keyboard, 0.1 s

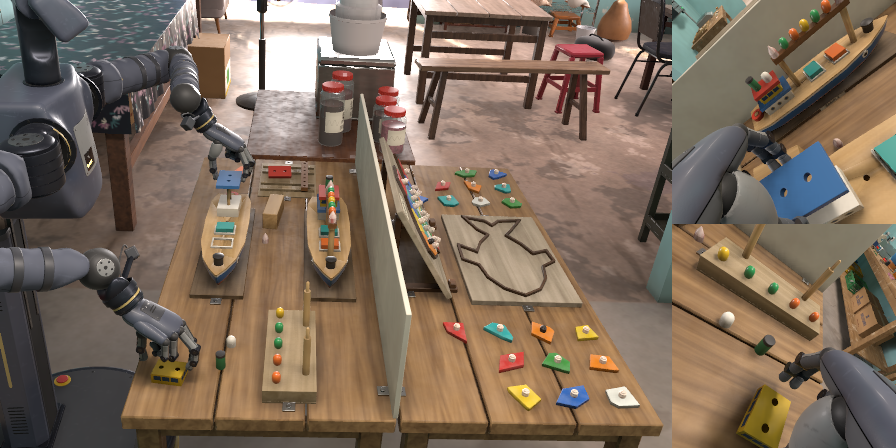R -269 868 1019, 0 100 0, 99 0 -12, 76, tips 15 1 124, 24 92 125, 6 92 125, -10 40 66, -21 39 60. L -227 759 1602, 0 100 0, -100 0 -4, 52, tips 15 -12 124, 24 -80 125, 6 -80 125, -10 -43 56, -22 -41 51. Camera 914, 3 48 88, 100 -6 0

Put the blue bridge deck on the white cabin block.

R> x1 L> f2 w1 x15
